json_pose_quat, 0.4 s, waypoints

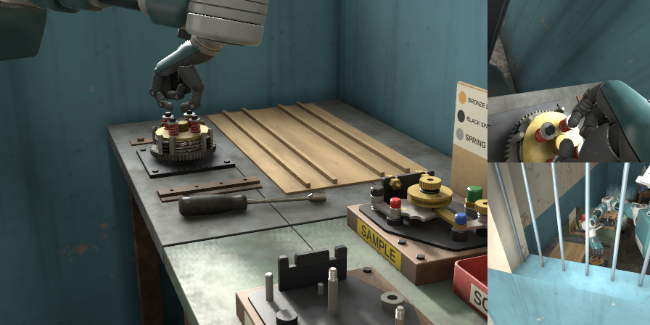R 319 -102 90, 0 1 -100, -48 88 1, 6, tips 17 32 106, 18 62 108, 7 43 74, -10 40 66, -22 39 60. Base. Camera -208 -1208 411, 49 81 -33, 85 -52 -3
{"arm": {"position": [0.319, -0.102, 0.090], "rotation": [0.001, 0.249, -0.968, -0.007], "gripper": 0.006, "thumb": [0.017, 0.032, 0.106], "index": [0.018, 0.062, 0.108], "middle": [0.007, 0.043, 0.074], "ring": [-0.010, 0.040, 0.066], "little": [-0.022, 0.039, 0.060]}, "base": [0.000, 0.000, 0.000]}

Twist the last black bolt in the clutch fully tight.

{"arm": {"position": [0.337, -0.088, 0.090], "rotation": [0.009, 0.477, -0.879, -0.016], "gripper": 0.007, "thumb": [0.017, 0.031, 0.106], "middle": [0.007, 0.044, 0.073], "ring": [-0.010, 0.040, 0.065], "little": [-0.021, 0.039, 0.060]}}
